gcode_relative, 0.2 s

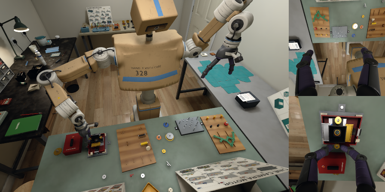R 293 -445 89, 0 0 -100, 100 0 0, 20, tips 0 -18 146, 0 18 147. L 298 282 478, 0 0 -100, 0 -100 0, 126, tips 0 75 146, 0 -74 147. Base. Camera 773 -179 888, -69 13 -71, 20 98 -1

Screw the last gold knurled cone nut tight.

T1 G91 G1 X0.5 Y-0.2 Z5.9 A0.0 B0.0 C0.0 S19.4
